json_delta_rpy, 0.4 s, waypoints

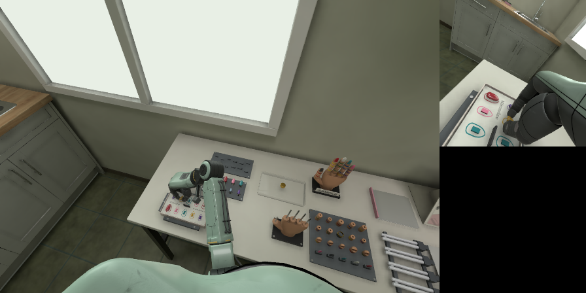R 285 448 46, -12 1 -99, -33 94 5, 0, tips 19 43 149, 21 71 151, 8 53 85, -13 49 76. Base. Head 41 49. Camera 89 52 847, 50 44 -75, 66 -75 0

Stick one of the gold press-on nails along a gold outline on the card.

{"arm": {"position": {"x": 0.1, "y": 0.1, "z": 0.0}, "grip": 0.01, "thumb": {"thumb_x": 0.0, "thumb_y": -1.0, "thumb_z": 0.0}, "index": {"index_x": 0.0, "index_y": 1.0, "index_z": 0.0}, "middle": {"middle_x": -0.1, "middle_y": -0.2, "middle_z": 0.5}, "ring": {"ring_x": 0.0, "ring_y": 0.0, "ring_z": -0.1}}, "head": {"pan": -0.1, "tilt": 0.0}}
